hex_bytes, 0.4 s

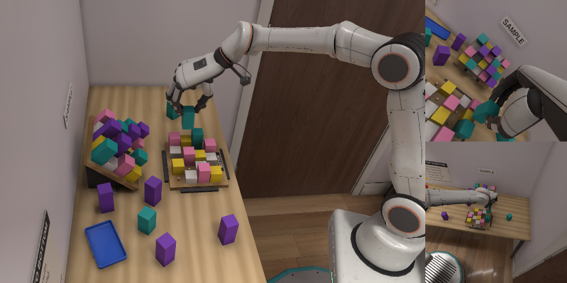R 10 711 963, -6 99 16, -98 -3 -18, 30, tips 21 40 176, 34 91 178, 9 92 178, -14 60 80, -31 60 72. Base. Camera 892, 8 66 75, 99 -12 0

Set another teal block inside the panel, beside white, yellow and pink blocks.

8068007FB800800800E3A8008008008008008008008008008008008008008008007219E8800
